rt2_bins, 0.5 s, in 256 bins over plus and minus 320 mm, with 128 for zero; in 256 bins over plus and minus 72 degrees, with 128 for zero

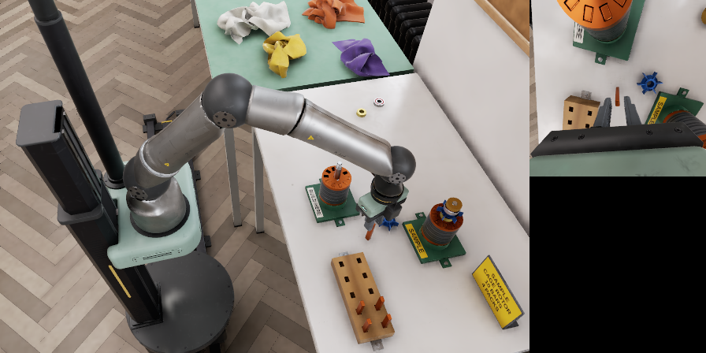R 561 -224 80, 0 0 -100, 95 32 0, 22. Base. Camera 176 -701 976, 14 60 -79, 97 -23 0

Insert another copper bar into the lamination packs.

0 128 128 129 128 127 128 255 128 128 128
